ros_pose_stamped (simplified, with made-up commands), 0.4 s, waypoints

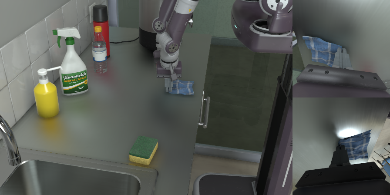R 386 7 22, -19 28 -94, -98 6 21, 4. L 385 84 18, -2 -24 -97, 100 4 -3, 4. Camera 373 1332 709, 7 -86 -51, -100 -9 1
right_pose: {position: {x: 0.3864, y: 0.0075, z: 0.0218}, orientation: {x: -0.663, y: 0.729, z: 0.167, w: 0.025}}
right_gripper: {position: 0.0036}
left_pose: {position: {x: 0.3851, y: 0.0841, z: 0.0177}, orientation: {x: 0.685, y: 0.718, z: -0.097, w: 0.077}}
left_gripper: {position: 0.0036}

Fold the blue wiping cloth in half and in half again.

right_pose: {position: {x: 0.3849, y: 0.0077, z: 0.0276}, orientation: {x: -0.664, y: 0.729, z: 0.167, w: 0.025}}
right_gripper: {position: 0.0058}
left_pose: {position: {x: 0.3815, y: 0.0844, z: 0.0216}, orientation: {x: 0.683, y: 0.720, z: -0.097, w: 0.077}}
left_gripper: {position: 0.0054}
